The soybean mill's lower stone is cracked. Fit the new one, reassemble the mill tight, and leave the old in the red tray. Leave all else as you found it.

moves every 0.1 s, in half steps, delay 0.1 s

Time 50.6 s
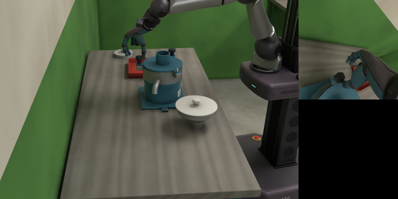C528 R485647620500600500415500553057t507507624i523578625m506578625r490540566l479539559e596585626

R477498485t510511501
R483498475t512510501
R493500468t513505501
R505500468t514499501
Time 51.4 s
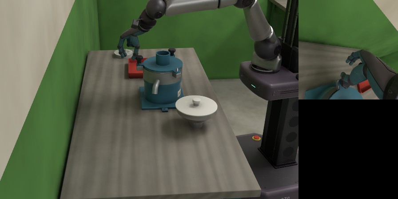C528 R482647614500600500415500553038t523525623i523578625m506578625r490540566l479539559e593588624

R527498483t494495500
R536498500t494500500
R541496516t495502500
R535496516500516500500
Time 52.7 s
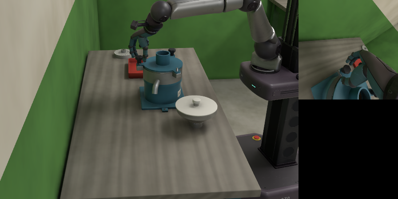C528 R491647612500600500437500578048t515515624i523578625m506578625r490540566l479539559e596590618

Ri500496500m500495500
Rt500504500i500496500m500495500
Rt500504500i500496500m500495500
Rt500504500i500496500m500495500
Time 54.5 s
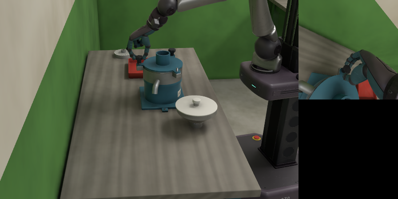C528 R491647612502600500401501512024t515528624i524567625m506567625r490540559l479540554e602579635

R502496502498386502500r500501498
R500496502498384502500m500490497l500501499
R500496502498378502500t503520494r499501499l500501499
R500494500498372500500
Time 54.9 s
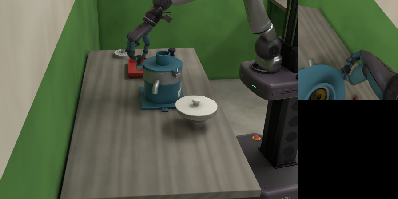C528 R491647612501600501415501447024t515528624i524566625m506566625r490541557l478541552e596578652

R502494500496368500500
R502494500496370500500r500501499
R502496502496380500500
R502498500498390500500
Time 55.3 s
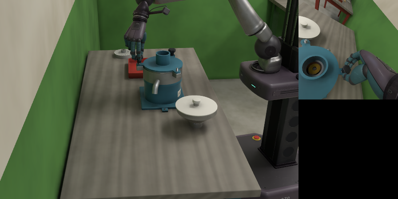C528 R491646612500600501476501403024t515527624i524566625m506566625r490542556l478542551e579589662

R504500500500414500500
R504502500502448500500
hold
hold
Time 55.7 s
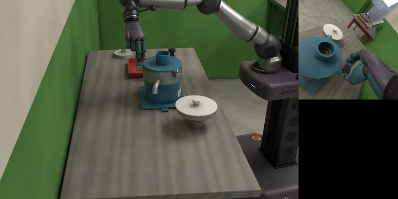C528 R490646612499600499529499404024t516527624i524566625m506566625r490543556l478542551e564606659

Rt501514497i498494499m500494498r500501500
hold
Rt501514496
hold
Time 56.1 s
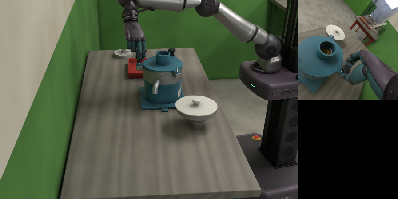C528 R491646612500600500532500405024t516527624i523567625m506566626r490543556l478542551e563607658

hold
R504500498
hold
hold
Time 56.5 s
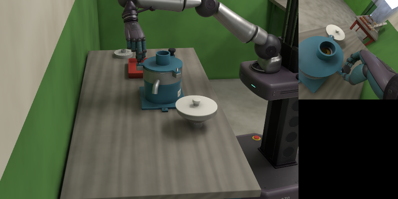C528 R491646612500600500532500405024t516527624i523567625m506566626r490543556l478542551e563607658

R502500500t501515496
Rt501517495i499492498m500492497
Rt501519494i499491497m500491496
R502496500t501520494i499490497
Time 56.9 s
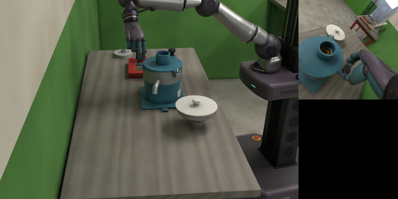C528 R491646612500600500532500405024t516527624i523567625m506566626r490543556l478542551e563607658

R502482500
R504466502t501517495i499493498m500493497
R508458510498506500500t501519494i499492498m500492497
R513464525500512500500t501517495i499492498m500493497
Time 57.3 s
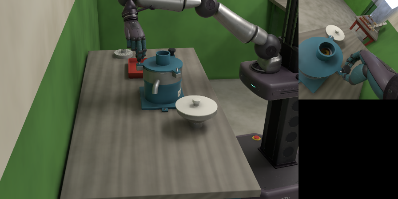C528 R491644612500600500532500405024t516527624i523566625m506566625r490543556l478542551e563607657

R512490549500522500500t500514496i499494498m500494498
R507522568500530500500
R492554580500542500500i499493498
R474576581500550500500
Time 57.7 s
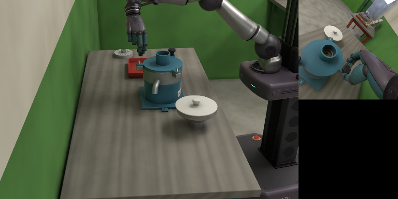C528 R492641619500600500521500402024t515528624i523567625m506566625r490543556l478542551e568600663

R457586574500556500500e516488533
R445592567500560500500t501515496i499492498m500492497e503502522
R439594557500562502500t501518495i499491498m500491497
R432596549500562502500t501520494i499490497m500490496
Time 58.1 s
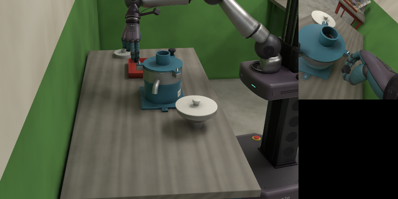C528 R485656631501600500490500401024t515528624i523567625m506566625r490543556l478542551e571597670

R432598539500560502500
R433600531500556502500
R445600523500548502500
R461596514500538502500
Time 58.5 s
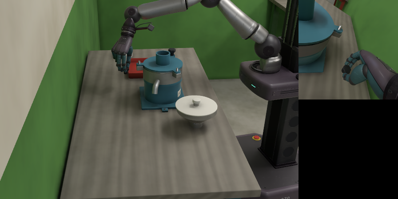C528 R473673639500600500455500411024t515528624i524566625m506566625r490543556l478542551e568601671

R476578507500526502500
R490558502
R498534500t502516495i499492498m500492497
Rt502513497i499494499m500493498
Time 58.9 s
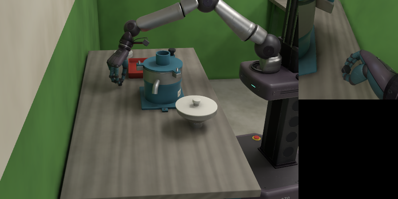C528 R467688641500600500439500420024t515528624i524566625m506566625r490543556l478542551e564606671

hold
hold
Rt501510497i499495498m500495498
R502498500t500504499i500498499m500498499
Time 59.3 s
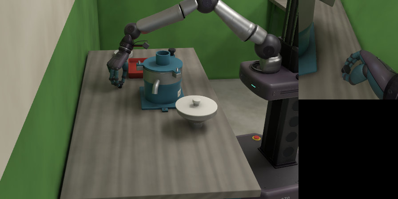C528 R467689640500600500439500421024t516527624i524567625m506566625r490543556l478542551e564607671

R502496500t500499500i500501500m500501500
R502492500500502500500t500497500i500503500m500503500
R502474500500504500500t500495500i500505500m500505500
R504452500500508500500t500489500i500511500m500511500r500498503l501498502
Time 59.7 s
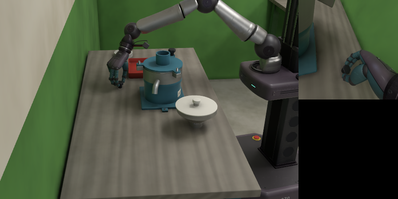C528 R467689640500600500439500421030t515524624i524569625m506569625r490543556l478542551e564606671

R516424499500522500500t500492500i500508500m500509500r500499503l501497503
R532404497500536500500r500498506l500498505
R550392494500552500500m500501500r500499504
R566392493500562500500l501500503
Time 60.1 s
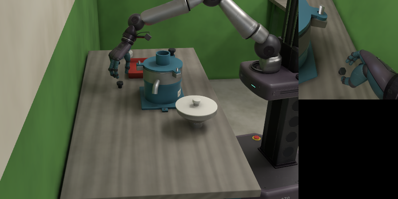C528 R470676640500600500428500431047t515516624i524578625m506578625r490541561l478539555e570598669

R576400493500570500500r500500502l501500502
R584406492500574500500r500500502
R588414492500576500500r500500502l500500502
R592420492500576500500r500500502
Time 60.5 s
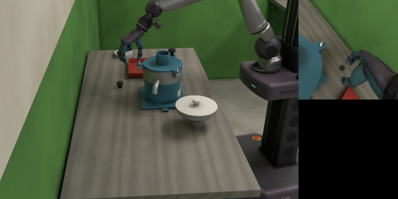C528 R483659639500600500406500466048t515516624i524578625m506578625r490541564l479539558e589581658

R596426492500576500500
R600430489502576498500r500499501
R604436489502576498500
R608440491502574498500r500500501
